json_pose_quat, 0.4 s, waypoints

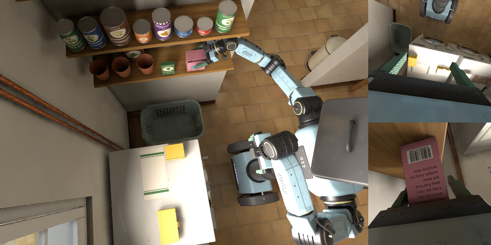R 471 -627 320, 82 0 -57, 0 100 0, 88. L 353 -52 550, 0 0 -100, 0 100 0, 110. Camera 639 10 1355, -5 -27 -96, -99 15 1
{"right": {"position": [0.471, -0.627, 0.320], "rotation": [0.461, -0.001, 0.887, 0.001], "gripper": 0.088}, "left": {"position": [0.353, -0.052, 0.550], "rotation": [0.001, 0.000, 1.000, 0.000], "gripper": 0.110}}

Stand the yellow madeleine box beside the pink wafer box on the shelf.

{"right": {"position": [0.457, -0.627, 0.324], "rotation": [0.461, -0.001, 0.888, 0.001]}}
